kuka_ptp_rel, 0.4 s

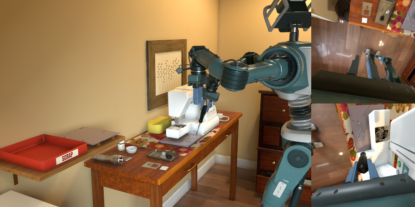R joints 87 35 -104 100 -113 71 157, 510 -136 948, 30 -3 -95, 95 10 29, 25. L joints 81 77 -68 123 96 -102 46, 357 328 1098, 0 0 -100, -1 -100 0, 23. Torso joints 471. Base. Camera -177 1588 1382, 50 -84 -21, -86 -51 -2

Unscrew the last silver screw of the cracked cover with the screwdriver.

R: PTP_REL {A1 -0.51, A2 -0.10, A3 -0.14, A4 -0.54, A5 -0.37, A6 -0.46, A7 -0.19}
R: GRIP(0.3)
L: PTP_REL {A1 -0.01, A2 -0.06, A3 -0.01, A4 -0.06, A5 -0.03, A6 -0.01, A7 -0.01}
